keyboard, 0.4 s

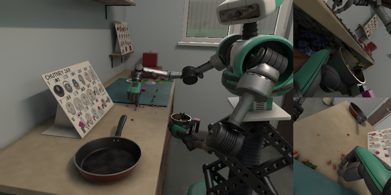R -48 427 1139, 0 100 0, -16 0 -99, 0, tips 15 38 124, 16 56 126, 6 44 74, -10 40 66, -21 39 59. L 221 528 1098, 37 6 93, 93 0 -37, 96, tips 11 8 124, 21 -112 120, 3 -107 125, -13 -103 122, -28 -101 104. Base. Camera 1244, 1 32 95, 100 -3 0

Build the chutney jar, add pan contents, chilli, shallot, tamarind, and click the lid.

R> d1 w1 L> a24 r3 w4 x9
